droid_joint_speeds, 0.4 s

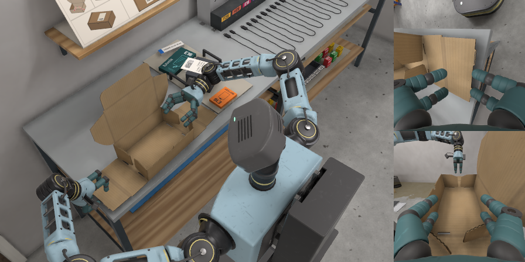R joints 106 55 -129 85 10 63 159, 510 -143 95, 0 97 -23, 100 1 1, 76, tips 19 -46 131, 19 46 131, -19 49 131, -19 -50 131. L joints 111 61 -118 91 -49 68 108, 500 238 42, 0 -53 -85, -1 85 -53, 36, tips 18 26 111, 19 -26 110, -19 -26 111, -19 26 111. Torso joints 543. Base. Camera -169 466 1122, 43 -46 -78, -76 -65 -3

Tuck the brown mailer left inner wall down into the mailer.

[0.00, 0.01, 0.00, 0.01, 0.00, 0.00, 0.00, 0.33, 0.000, 0.000, 0.000, 0.000, 0.000, 0.000, 0.000, -0.006, 0.001, 0.000, 0.006, 0.001, -0.10, 0.00, 0.01, -0.06, 0.05, -0.05, -0.10, 0.68, 0.000, 0.000, 0.000, 0.000, 0.000, 0.000, 0.000, 0.000, 0.000, 0.000, 0.000, 0.000, 0.000, 0.000, 0.000, 0.000]
